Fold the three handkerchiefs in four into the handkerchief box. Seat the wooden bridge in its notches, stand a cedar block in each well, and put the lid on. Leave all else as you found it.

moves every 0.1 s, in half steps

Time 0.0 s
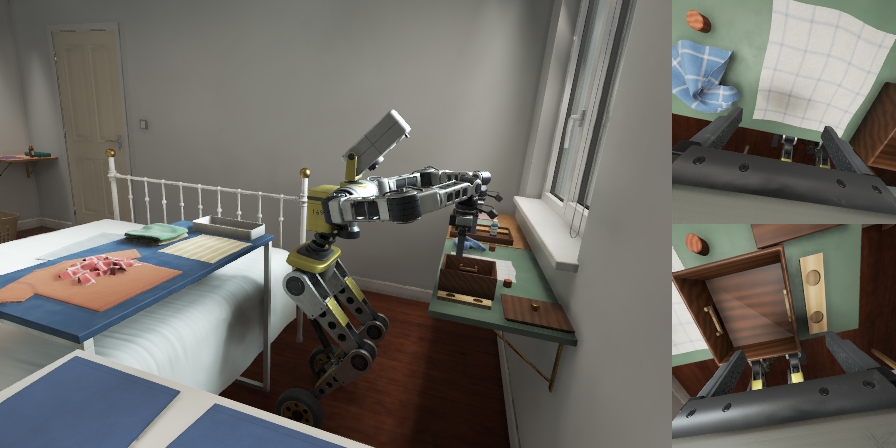C515 R610596545500600500466500406110e552552504 L652599628500600500466500406110e613554688

R500500500500500500495 L500500500500500500495
R499500502500508500500 L495498497500492500500
R497498503500518500485 L487498491499482502485
R494496506500532500500 L476494482497468505500
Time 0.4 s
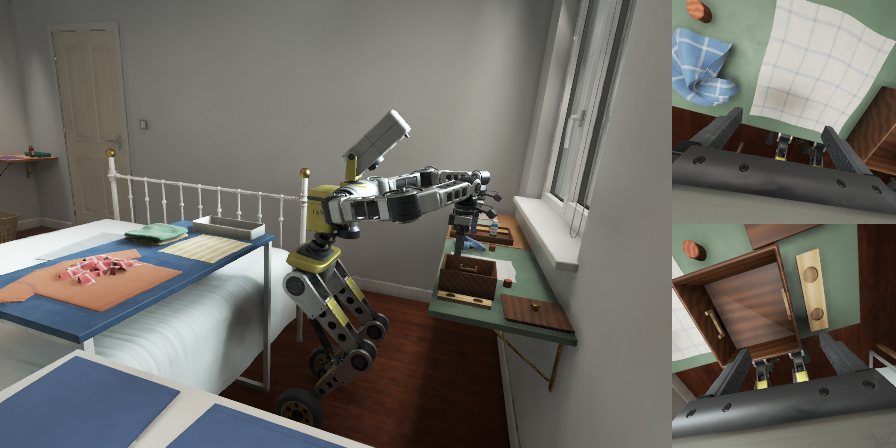C515 R609596545500600500457500410095e552552504 L650599627499600499475499403110e613554688

R490494509500546500489 L467492475498454507474
R489494512500556500500 L460490471496444507500
R489494512500560500489 L457490469496440507489
R490492514500562500500 L456490467496438507500
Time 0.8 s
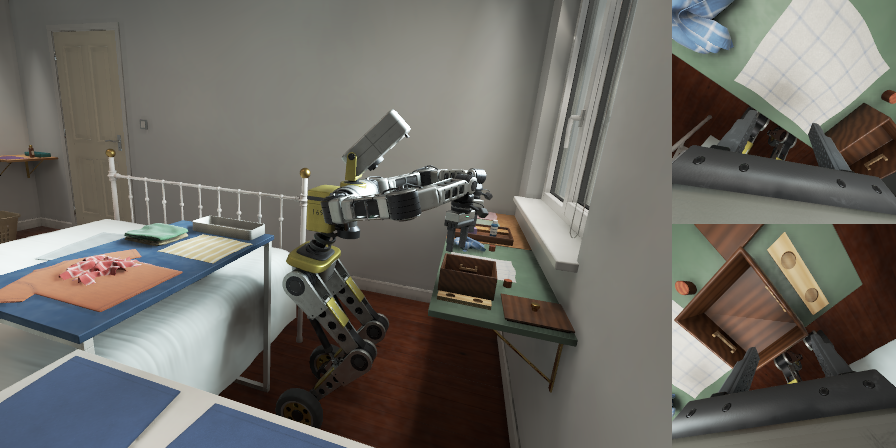C515 R607595548500600500423500436073e551550504 L641597620494600495517496402073e613553687

R490492514500564500489 L454488466496438507489
R490492514500564500500e497484503 L455488468496436507500e496484499
R488494514500564500489e494482502 L456490467497436509489
R487494512500564500500e494484502 L456490467495436510500
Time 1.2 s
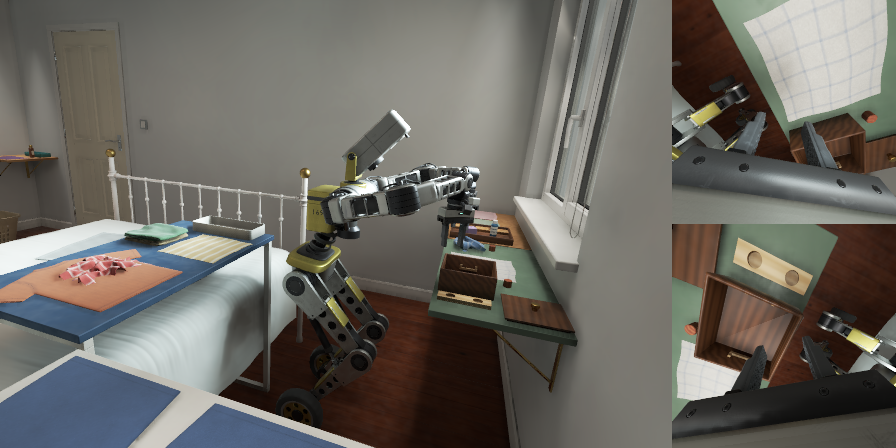C515 R605593551500600499404500474051e550547505 L632594614492599490556496418051e612550686

R489492512502564499491 L458490467494436508491
R490492514502560499500 L459490469496440507500
R491494511500556500496 L461490470496444507496
R492496509501544502500 L470492476498454507500
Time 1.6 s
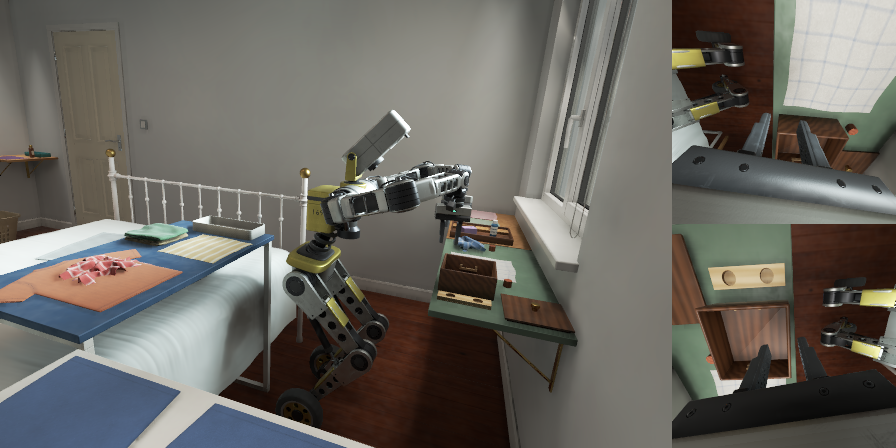C515 R603592553501600500402501519038e550545505 L623592607493598483587498451038e612548686

R494496508501532502500 L480494483497468505500
R497498505500518500500 L489496491499482502500
hold
hold
R500500500500500500500
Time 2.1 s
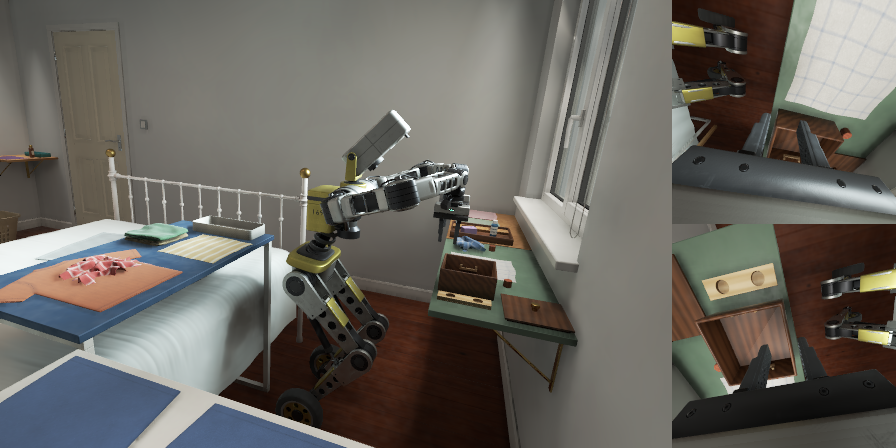C515 R602591554500600500406500534038e549544505 L620591605493598482594500466038e611547685

B500500503
B501500511
R500500500 B503500522
B505500533
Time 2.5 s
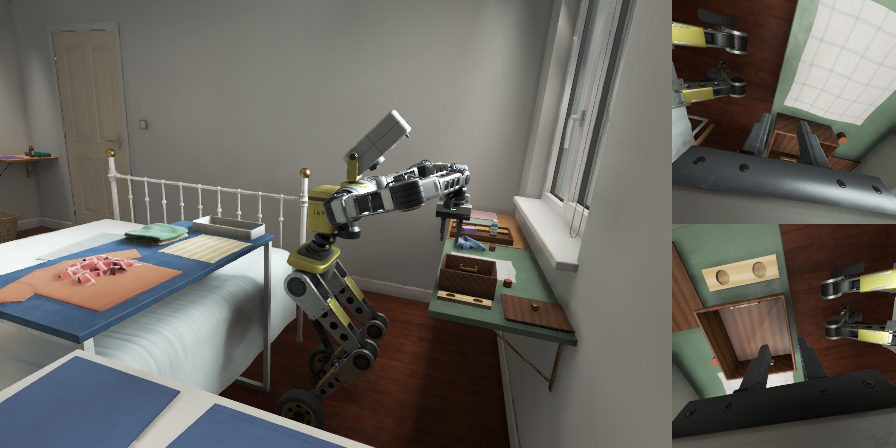C515 R605591558500600500405500530038e554544507 L621591609494598481595500470038e610547688

B506500543
R501500502 B506500551
L499500502 B507501559
R501500502 B508501566
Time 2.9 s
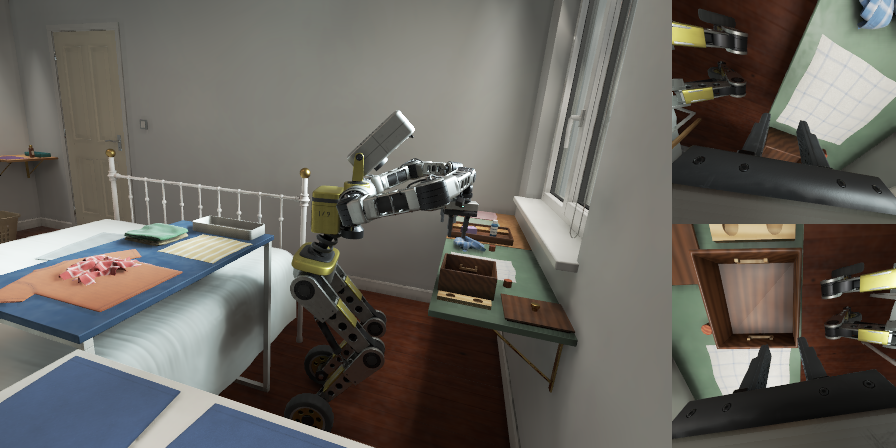C515 R617591574500600500401500514038e573544513 L624591627497598481599500486038e600547702

B509501571
L500500500500498500500 B509500575
B509500577
B510501578
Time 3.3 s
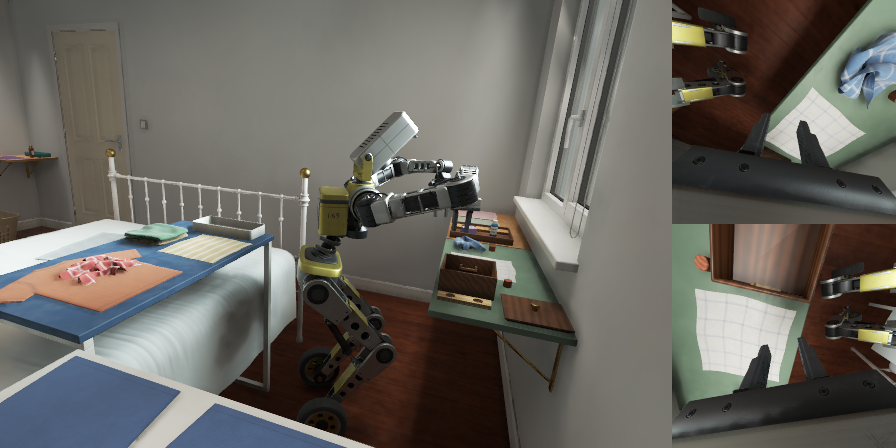C515 R628591598500600500400500491038e599544529 L622591651502598480599500510038e582547719

B510501577
B509501574
B508500570
B508500565
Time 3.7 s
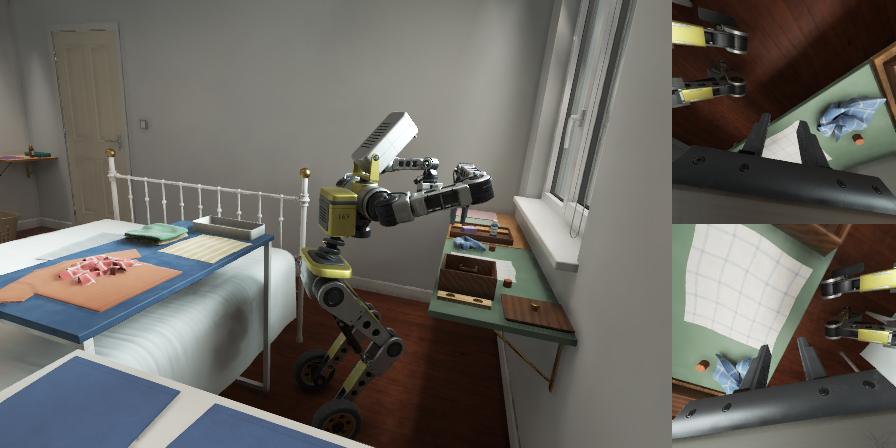C515 R632591621500600500404500471038e620544550 L616591672506598481595500530038e561547731

B508500558
B507501550
B505501541
B503500531
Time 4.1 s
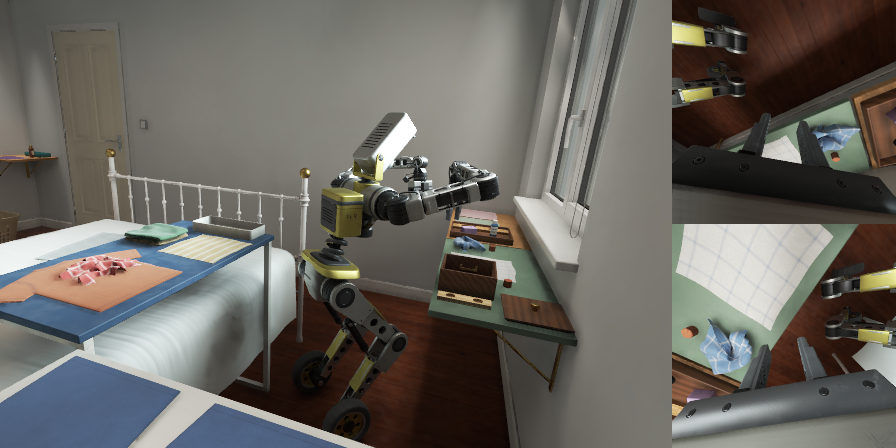C515 R633591639500600500410500456038e632544567 L609591687509598482590500545038e545547736

L501500498 B502500521
R501500498 L501500498500502500500 B502500510
R501500498 L502500499 B507500495
B519499478
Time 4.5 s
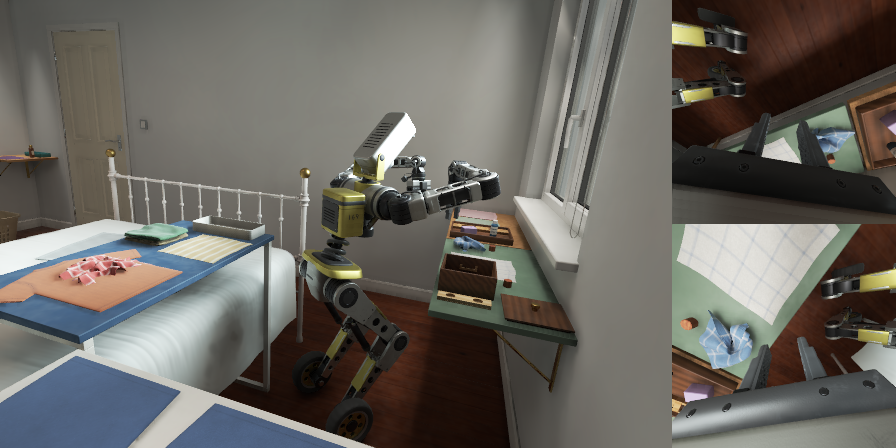C515 R634591642500600500411500454038e635544571 L610591690510598482589500546038e543547738

L504502499 B535499461
R504502499 B546498450
B549498448
B543498453
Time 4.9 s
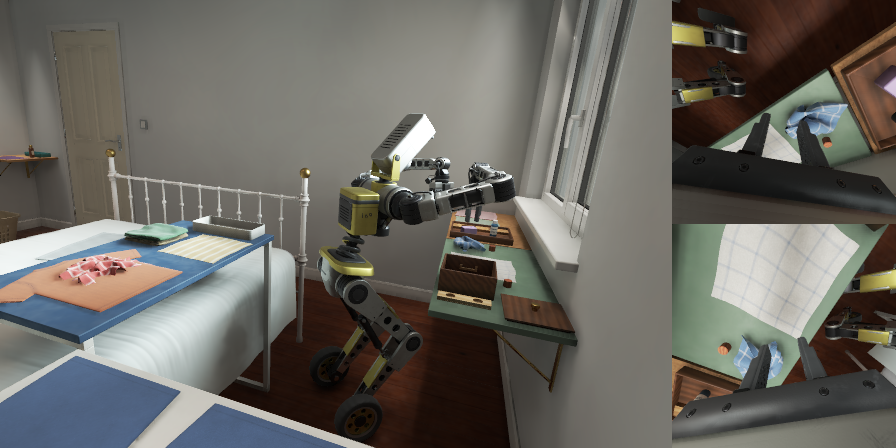C515 R653591635500600500406500466038e644544564 L634591685507598481594500534038e576547742

B531499466
B515500483
B502500489
R497498503 B497500479
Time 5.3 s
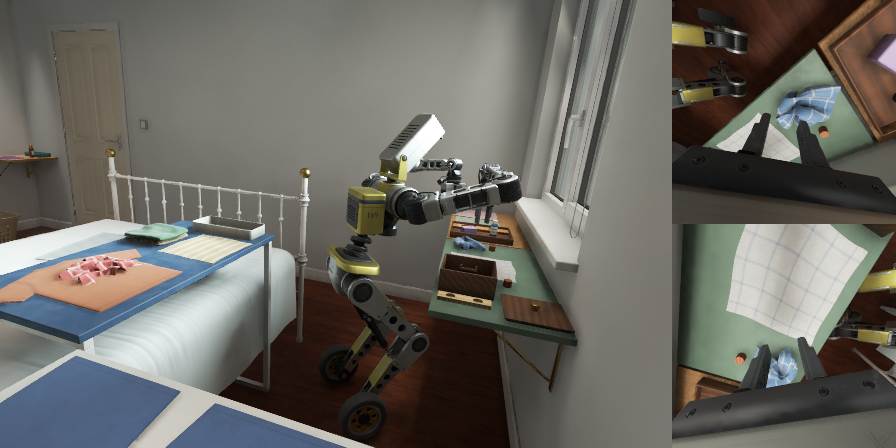C515 R661591629500600500404500474038e647544559 L647591681505598481596500526038e593547742

R500500500 B498500462
B500500447
R501502498 L501500498 B501500439
R499500498 B501500439
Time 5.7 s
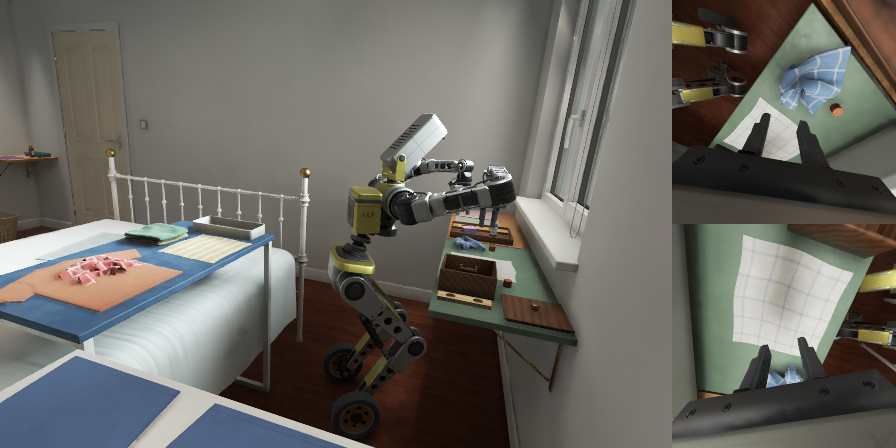C515 R660591611500600500401500490038e636544546 L654591664502598480599500510038e608547734

B500500445
B500500457
B500500473
R501500502 L501500502
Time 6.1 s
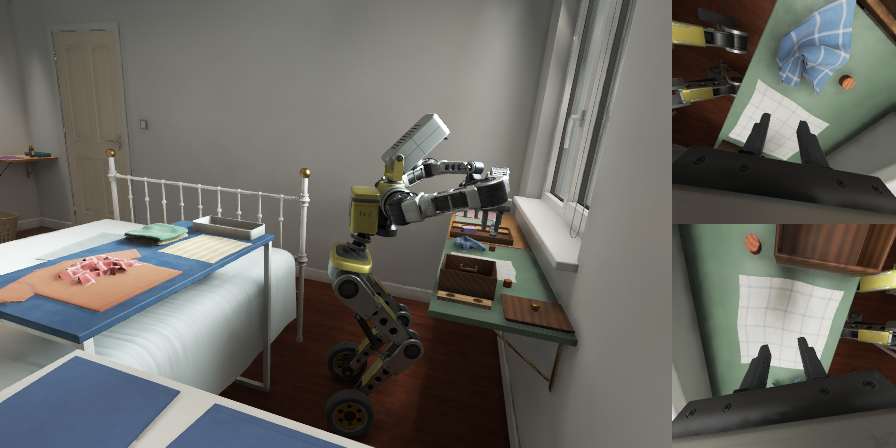C515 R657591599500600500400500501038e624544535 L658591652500598480600500499038e622547726

L499500504
R501500502
hold
R500500500
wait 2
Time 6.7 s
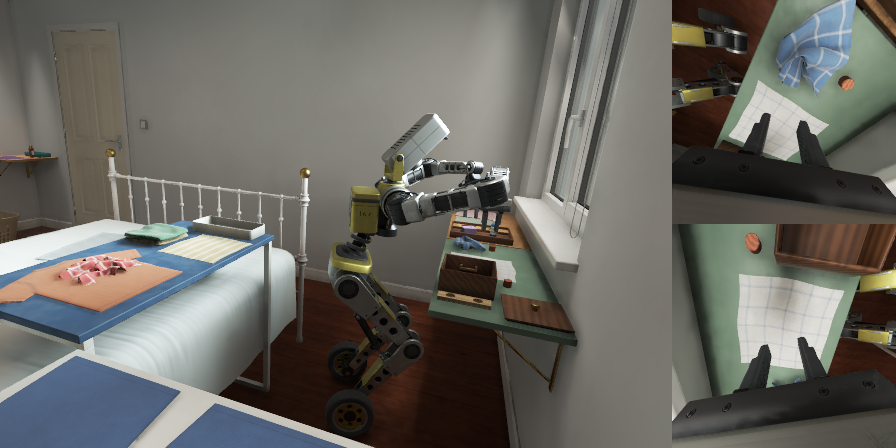C515 R657591599500600500400500501038e624544536 L657591653500598480600500499038e622547726

R494516487500510500500 L507510488500506500500
R486534475500520500500 L513522473500514500500
R479554458500534500500 L520534456500520500500
R472568450500542500500 L527544444500526500500
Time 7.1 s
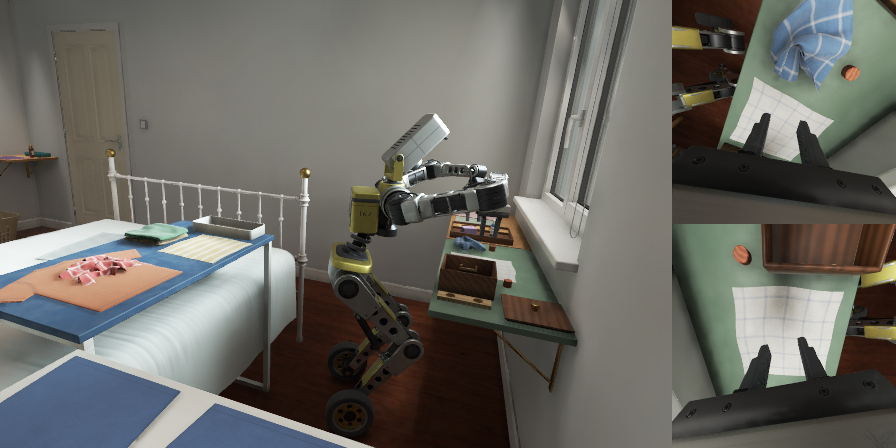C515 R654598594500600500401500516038e622547530 L660596648498598480599500490038e626549721

R473576454500538500500 L530552434500534500500
R480572462500530500500 L531558432500536500500
R489558478500516500500 L527560444500528500500
R496542493 L519558459499518498500
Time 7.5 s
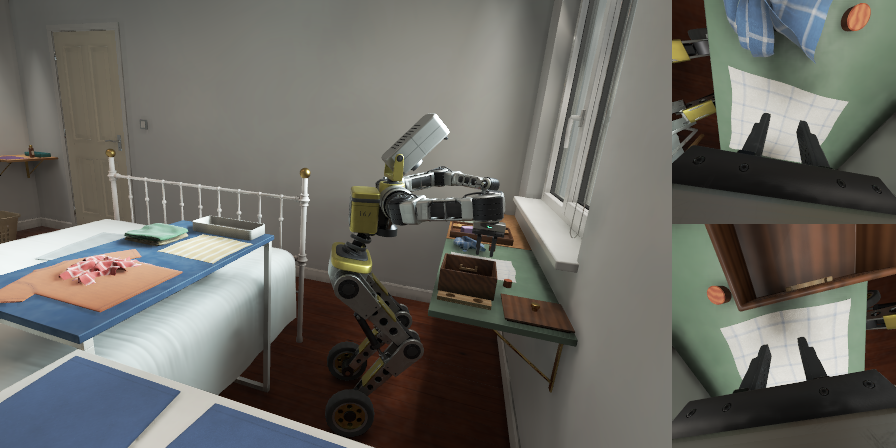C515 R650614586500600500407500537038e617554522 L666608634493598482594501466038e635556706

R498522501 L511548480499508498500
L505534494
R500500500 L500518500
hold
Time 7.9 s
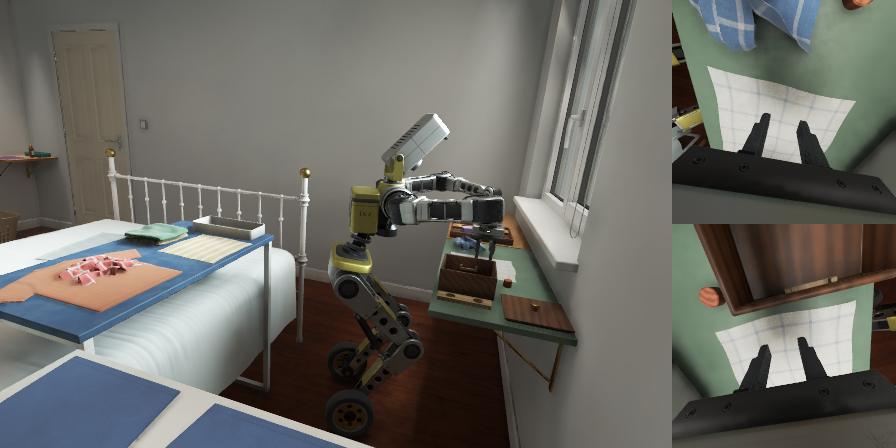C515 R649616586500600500407500537038e618555522 L668616631492598482593500463038e636560704

hold
hold
R500514500 L500514500
R500530500e502506501 L500530500
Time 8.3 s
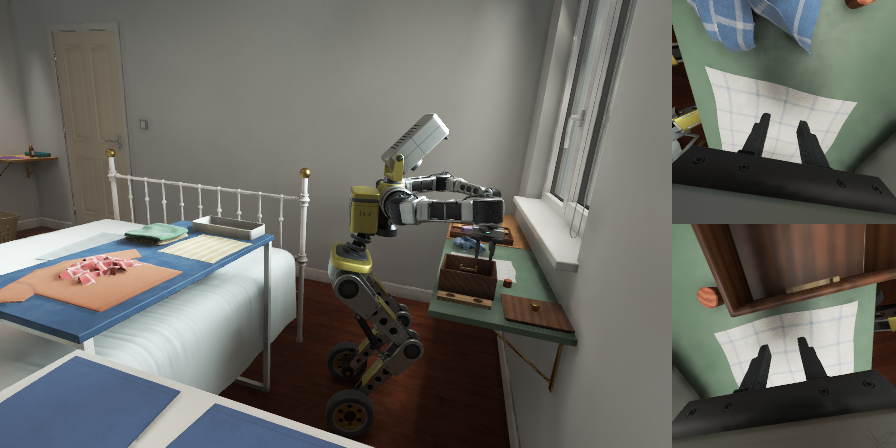C515 R650619586500600500407500537038e618556522 L668618631493598482593500463038e636560704

R500544500 L498544501
R500546500 L498546501e502516499
R500542500 L500542500
R500532500 L500534500
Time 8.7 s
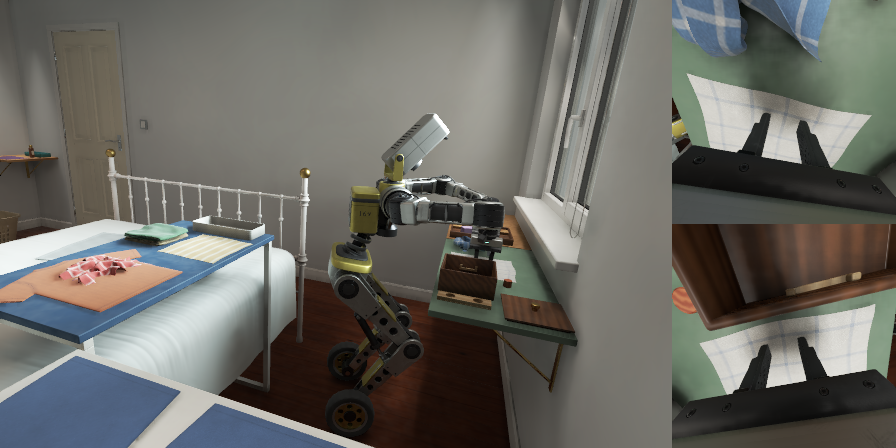C515 R650628586500600500407500537038e619559522 L667627631493598482593500463038e637564704

R500518500 L500518500
R500506500
hold
L500500500
R500500500
R500504500 L500506500
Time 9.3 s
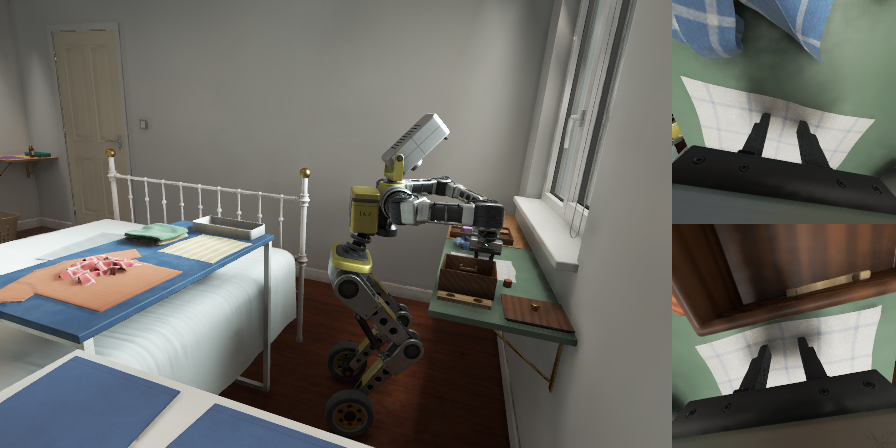C515 R650629586500600500407500537038e619560522 L667629631493598482593500463038e637565704

R500510500 L500510500
R500512500 L500512500
R500510500 L500510500
R500500500 L500500500
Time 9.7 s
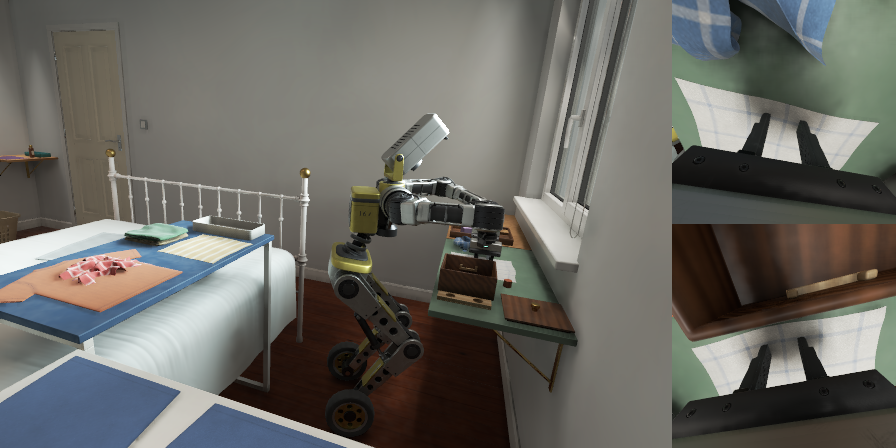C515 R650631586501600500407500537038e619561522 L667631631493598482593500463038e637566703

hold
hold
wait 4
R501502502 L500502500
R501504502499500502490 L500502500498498501490
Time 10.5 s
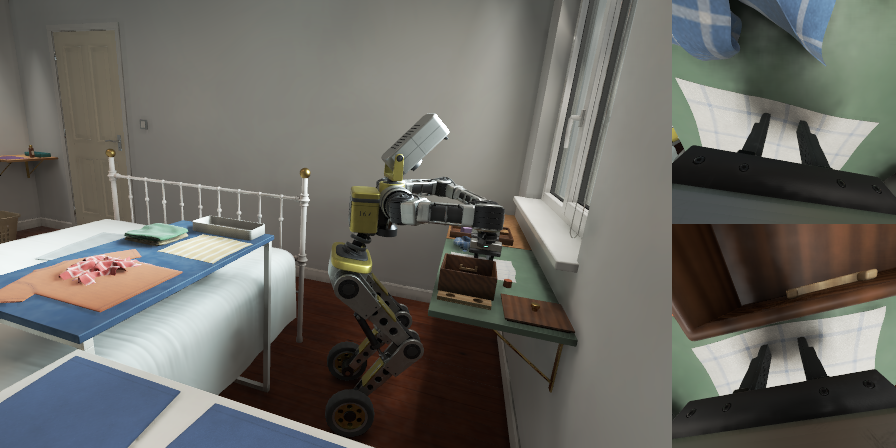C515 R650631586500600500407500537038e619561522 L667631631493598482593500463038e637566703

R500506500499500502490 L500504500
R500506500500500500490 L500506500500500500490
R500508500500500500490 L500506500500500500490
R498508501500500500491 L500508500500500500490
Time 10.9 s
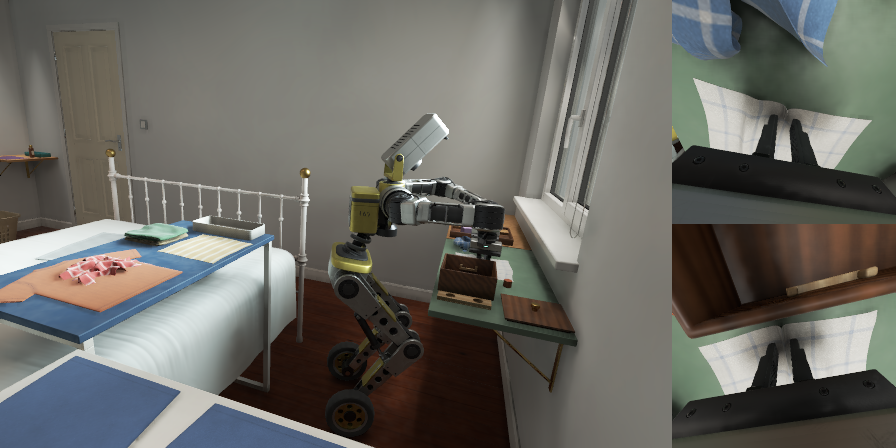C515 R650631586500600500407500537018e620561523 L667631631493598481593500464019e637566704

R498508501501500502491 L501506502500500500491
R499506498501500502495 L501506502500500500491
L500504500501500502491
R499504498 L502502499501500502495
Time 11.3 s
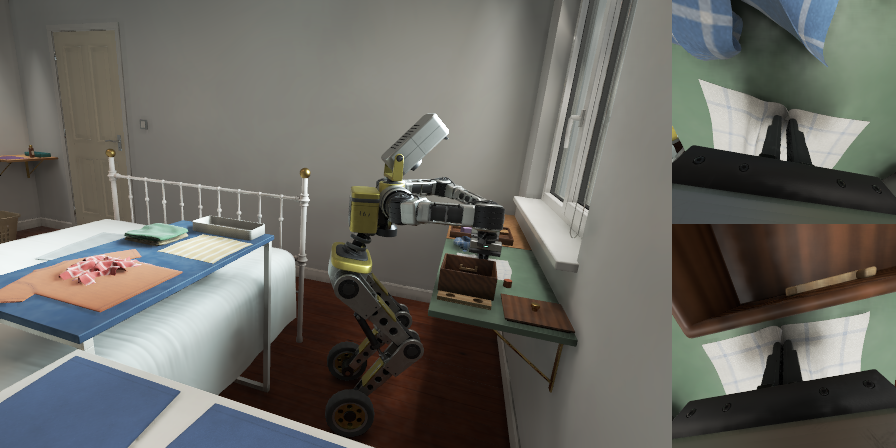C515 R650631587500600500407500537002e620561523 L667631631493598481593500464009e637567704

R499502498 L502502501500500500495
L501500502
hold
hold
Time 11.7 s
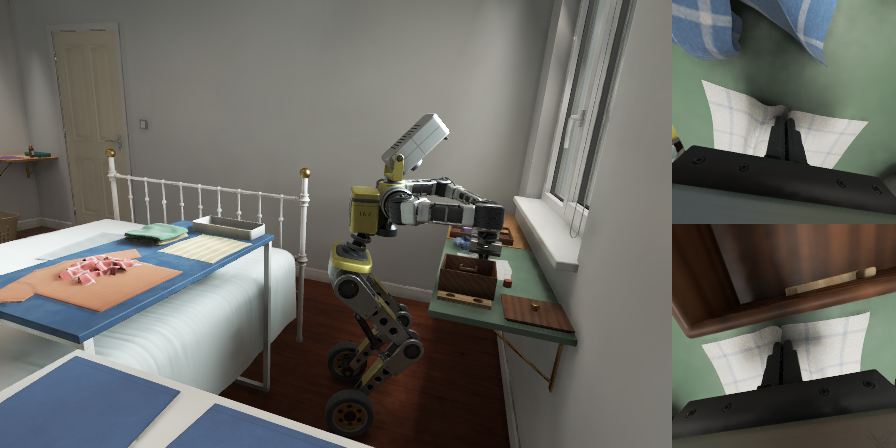C515 R650631587500600500407500537002e620561523 L667631631493598481593500464002e637567704

R499482498 L500480500
R502458499 L500458500
R504432499 L502432501
R506414498 L504414501
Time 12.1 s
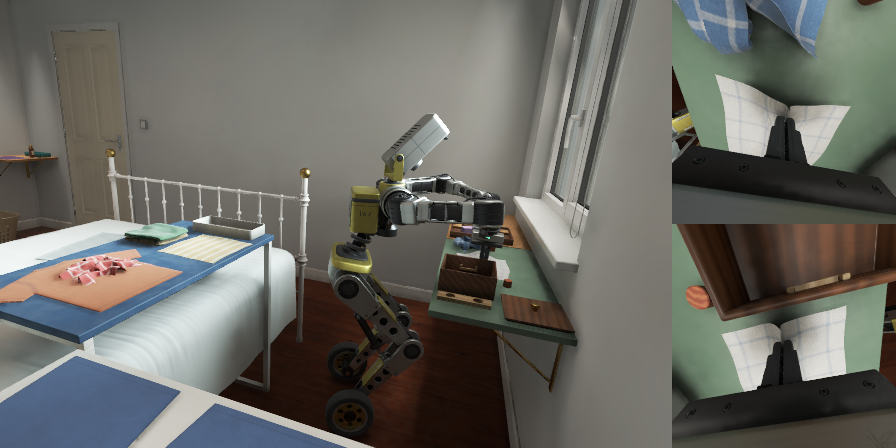C515 R650620586500600500407500537002e619558522 L668619631493598481593500464002e636563704

R510404497500498500500 L508404500502498499500
R508410500500496500500 L504410501502496499500
R485448507e495472506 L480446508
R459492515498498501500e496486501 L453492519500498500500
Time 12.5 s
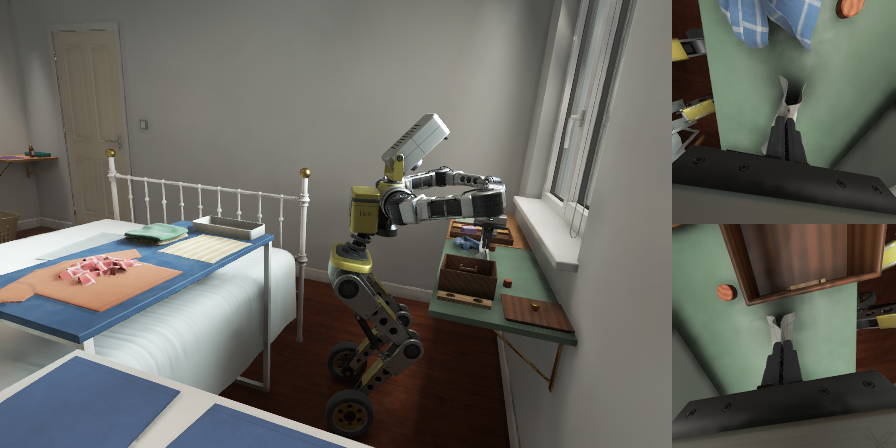C515 R649605587500600500406500535002e617551523 L665605632493598481594500465002e635554705

R442534522e499502496 L440534523
R436562524500498500500 L436562524
R436570522 L436572522
R437568521 L437568521e487522533
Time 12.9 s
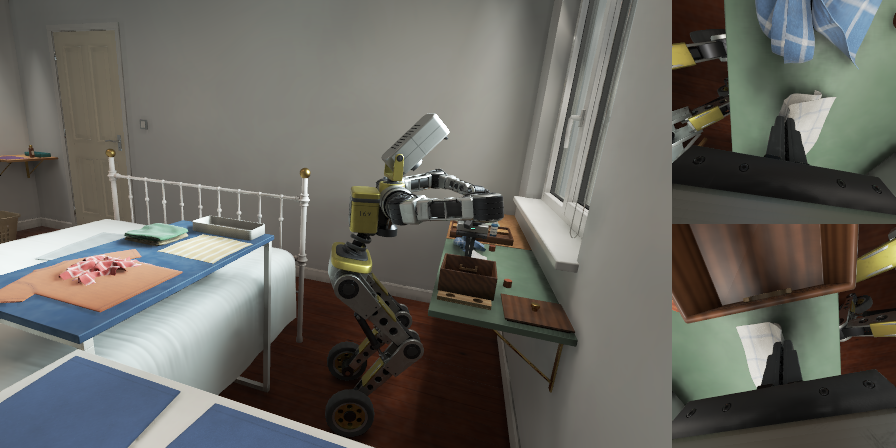C515 R635618592500600500406500534002e618553523 L651617637494598481594499466002e632558715

R443558520 L445558519e488518529
R453546517 L453548517e490516522
R460538514 L459538517
R464532513500500500526 L464532513501500502526
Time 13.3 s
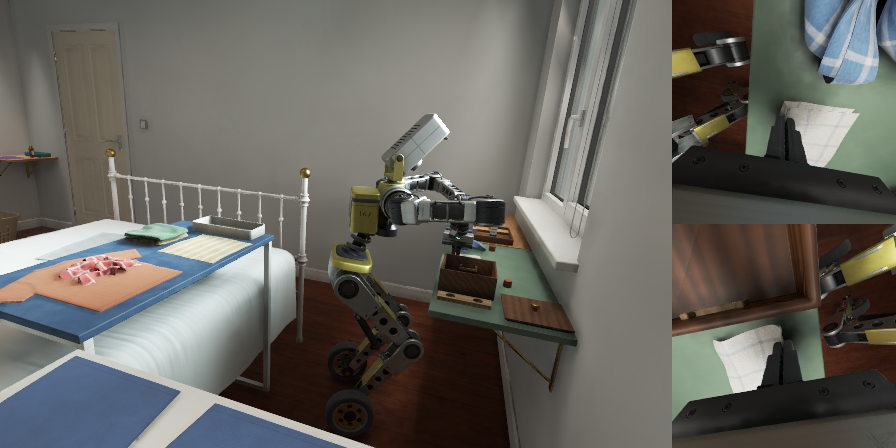C515 R625628596500600500406500534002e621557525 L641627641494598481594500466002e629562721

R477518507 L479518506
R492506502 L494506502
L500500500
R498494501 L497494503
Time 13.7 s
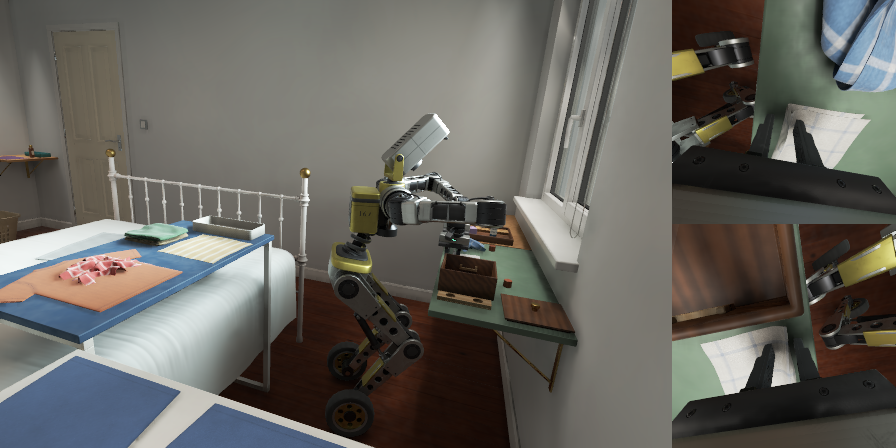C515 R623629597500600500406500534028e622559526 L639629642493598481594500466028e629563722

R483468507 L481468508
R472444513500498500500 L473442515500500500503
R495450518500482500500 L494442533
R529466525501462502500 L524452551500500500503
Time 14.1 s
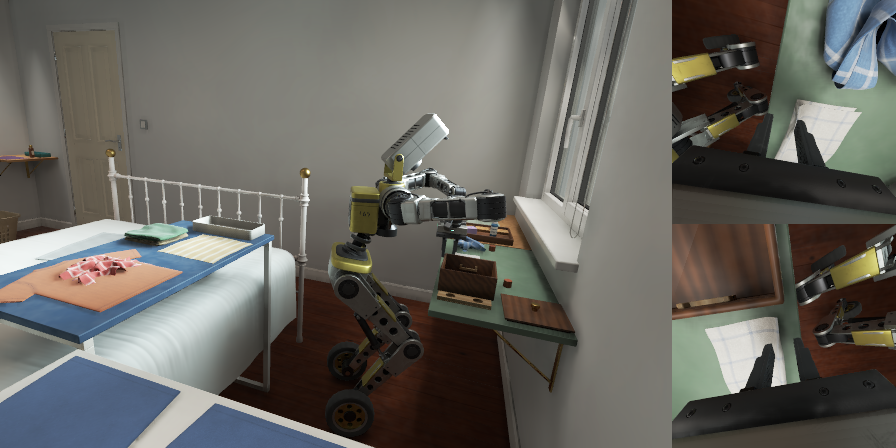C515 R621620600500600500403500525028e623554528 L637618647493598481594500466034e625559726

R549474531501450502500e515484529 L545454566
R554476532500444500506e518488530 L550450575500500500503
R546482528500440500500 L547450571
R536492522500440500512 L541458559
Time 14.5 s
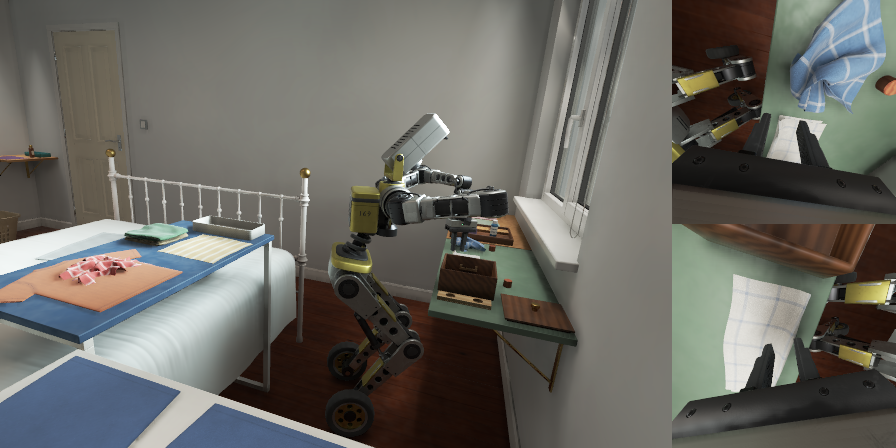C515 R631615606499600499402499482028e626552534 L648607662493598481594500466037e617557735

R529498520502440499500 L530468543
R524500518502440499518 L521478529
R522502516500440500500 L510490514
R522502516500440500508
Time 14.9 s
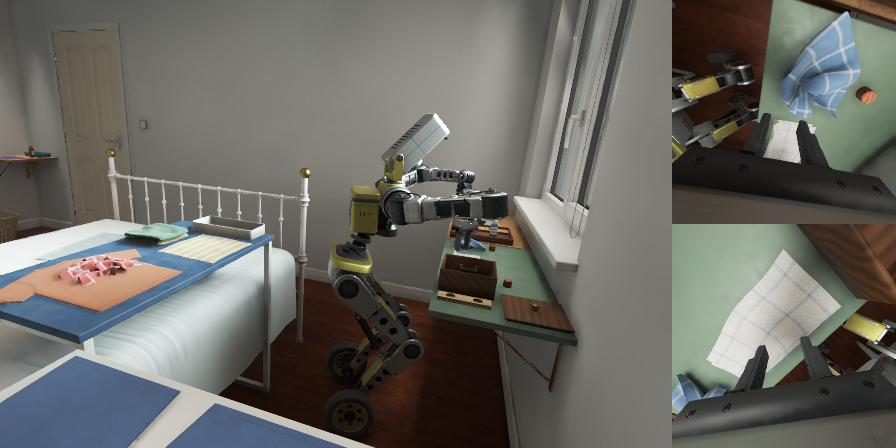C515 R637615610499600500420499440053e629554538 L651603667493598481594500466037e615556737

R520504517500440500500e510504518
R520506517502442499504e508500519
R520504517502446499500e509508514
R517504514500452500500e509510514 L500500500
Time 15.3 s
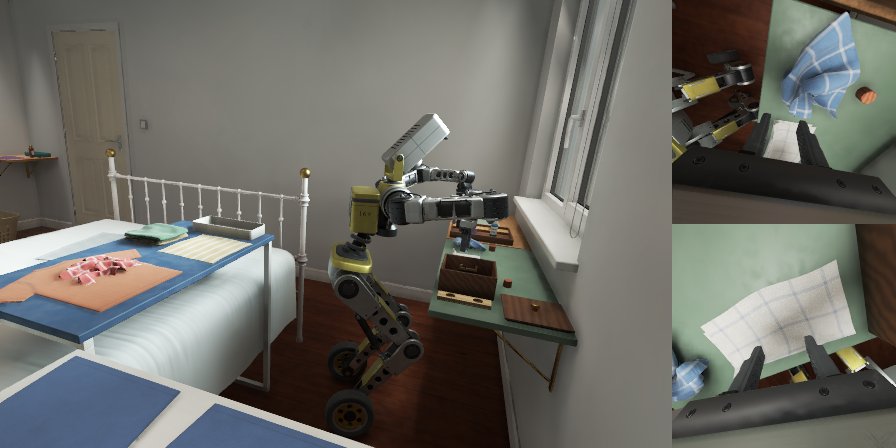C515 R641616613499600500448500415057e631556542 L651603667493598481594500466037e615556737

R514504510499464498500
R508502506500476500500
R503500503500488500500
R501500502500496500503
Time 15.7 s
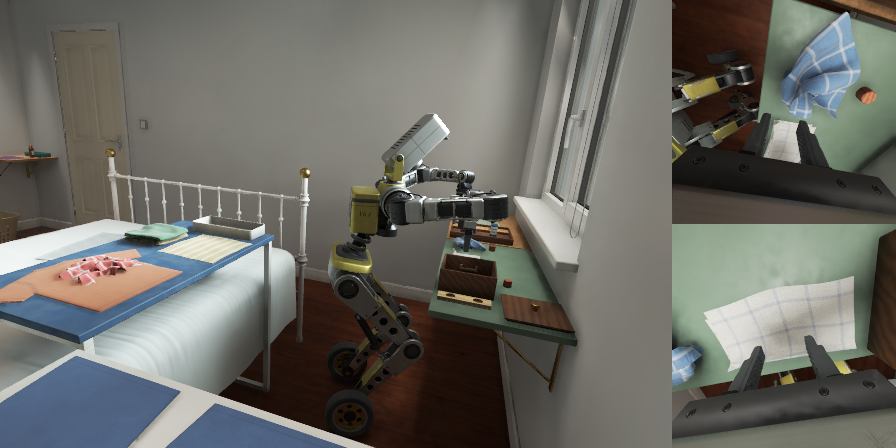C515 R643616615500600500466500406057e632557544 L651603667493598481594500466037e615556737

R500500500
hold
hold
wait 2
R496516501500502500500
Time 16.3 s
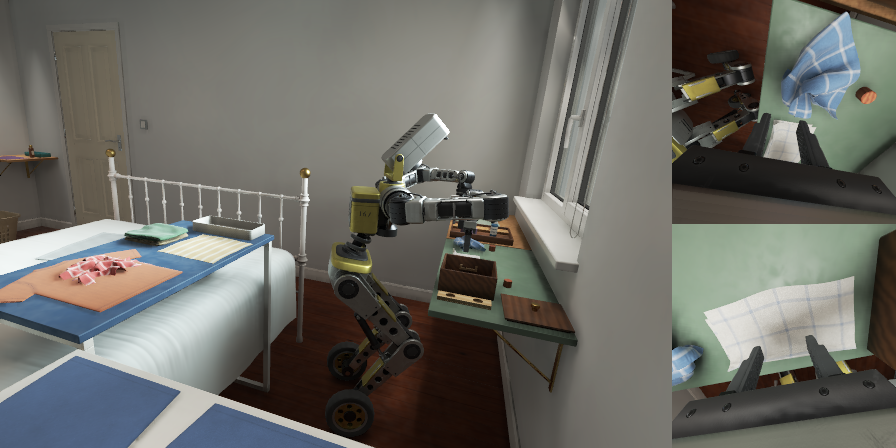C515 R643616615500600500466500406060e632557544 L651603667493598481594500466037e615556737

R494534502500504500500
R493546504500504500500
R495548504500504500500
R496544501
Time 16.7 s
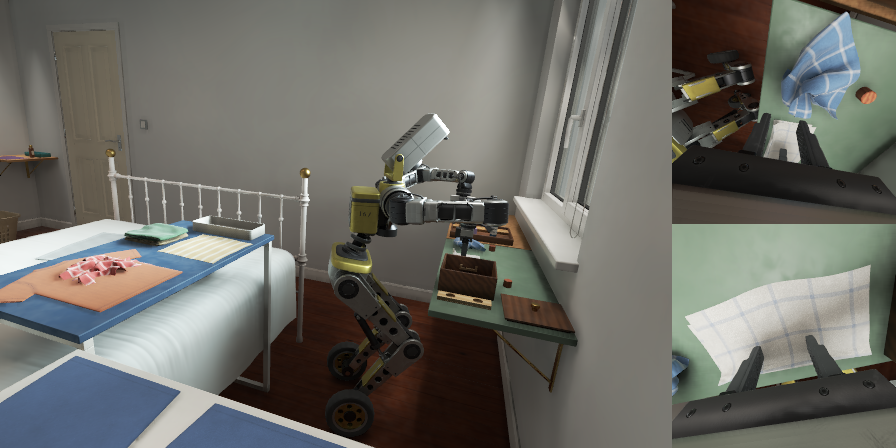C515 R641627615499600499463499407060e633561545 L651603668493598481594500466037e615556737

R498536501
R500522500
R500510500
R500504500
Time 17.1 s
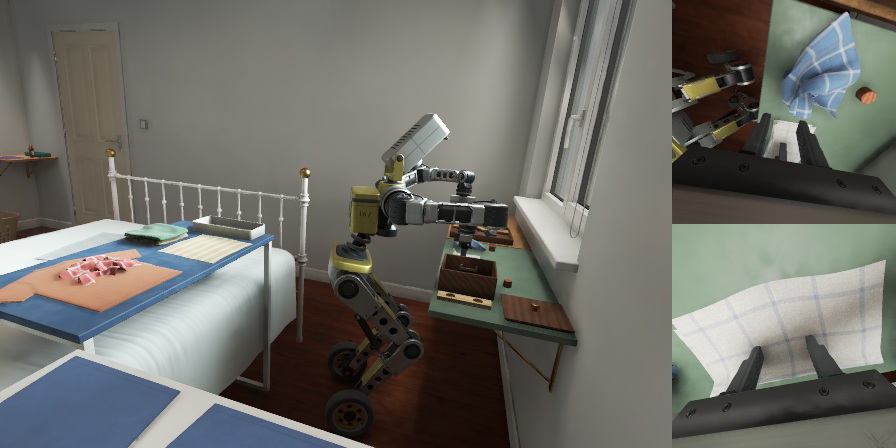C515 R641631616499600500463499407060e634564545 L651603667493598481594500466037e615556737

R500504500500500500490
R502506499
R500506500500500500490
R499508498500500500490
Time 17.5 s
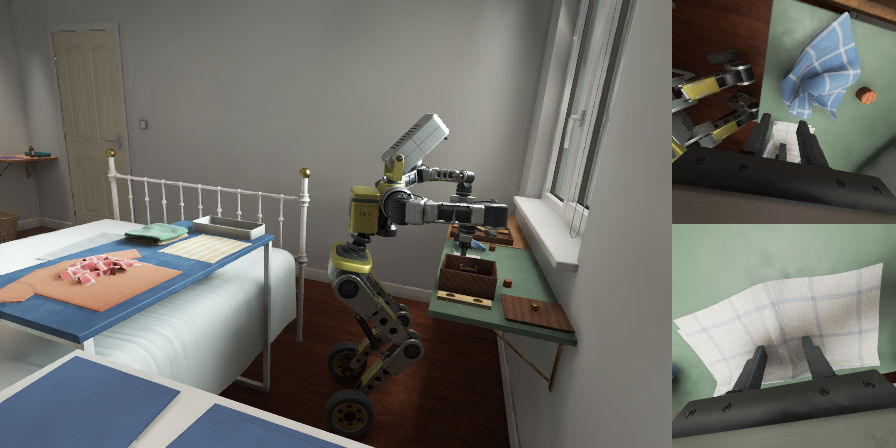C515 R641631616500600500463500407040e634564545 L651603667493598481594500466037e615556737

R499508498500500500490
R499510498498500501490
R499510498498500501490
R500510500500500500490
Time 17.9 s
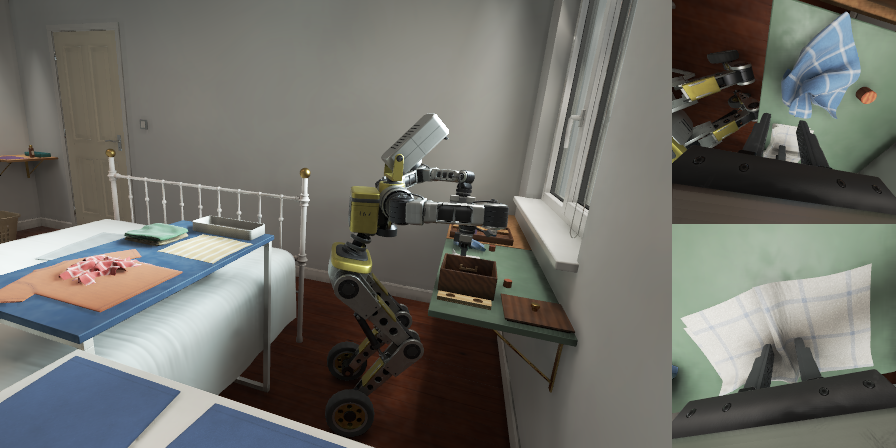C515 R641631616500600500463500407021e634564545 L651603668493598481594500466037e615556737

R499508498501500502490
R499508498501500502490
R499506498498500501490
R499504498498500501494
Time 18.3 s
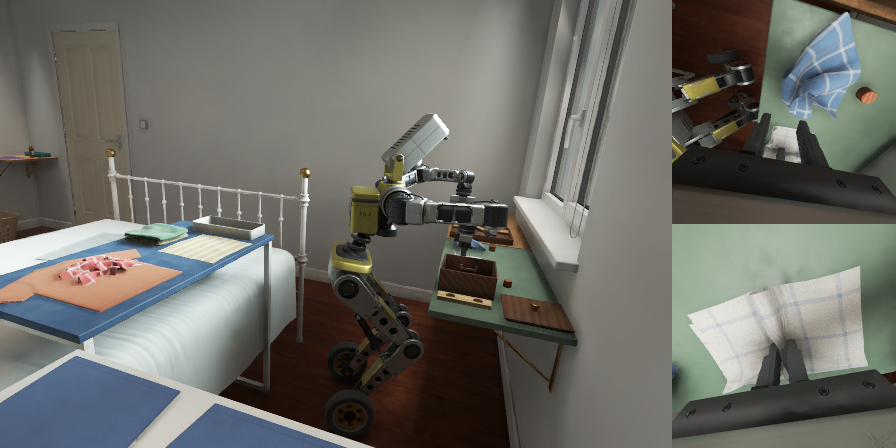C515 R641631616500600500463500407011e634564545 L651603667493598481594500466037e615556737

R500504500500500500494
R500502500
hold
R502500499
hold
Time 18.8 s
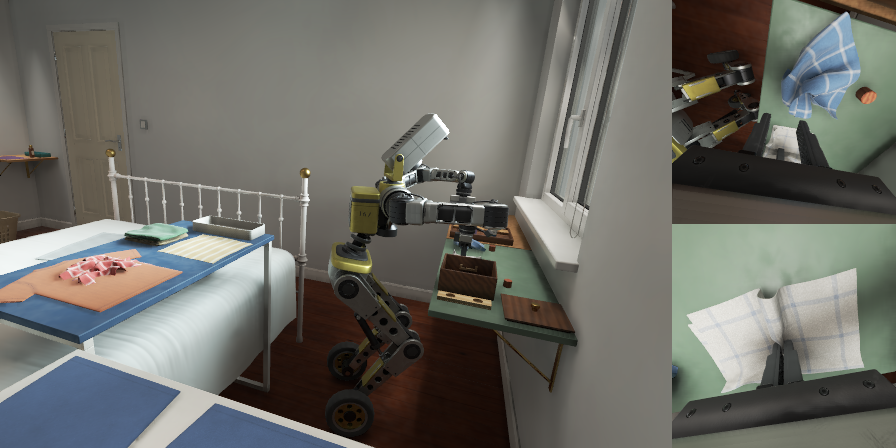C515 R641631616500600500463500407003e634564545 L651603668493598481594500466037e615556737

R500498500
hold
R500500500
hold
R500498500
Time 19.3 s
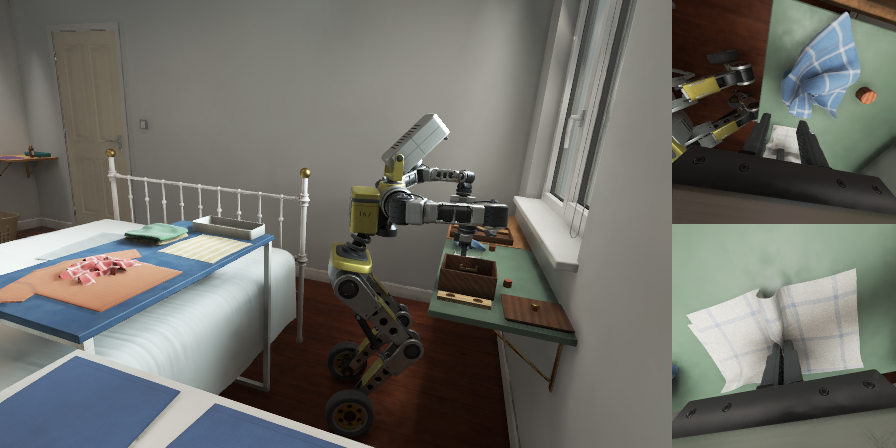C515 R641631616500600500463500407003e634564545 L651603667493598481594500466037e615556737

R500482500
R500462500
R498440494
R496422487e487454485
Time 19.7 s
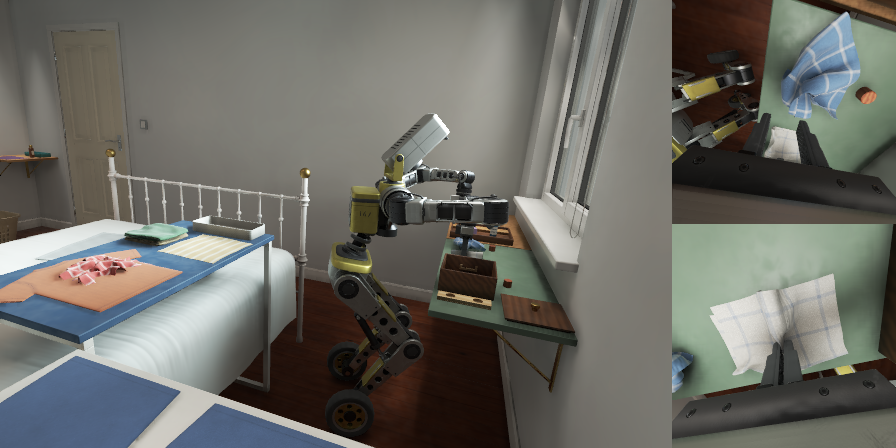C515 R641621615500600500463500407003e633560544 L651603667493598481594500466037e615556737

R491414469
R486414448
R483422430 L500500500
R482434422
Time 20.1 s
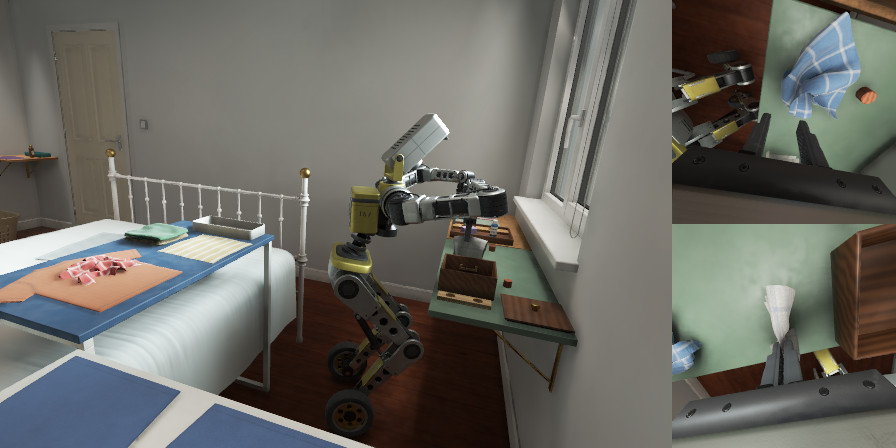C515 R638603602500600500463500407003e626552533 L651603668493598481594500466037e615556737

R488460420
R491484423
R494496439
R496500459
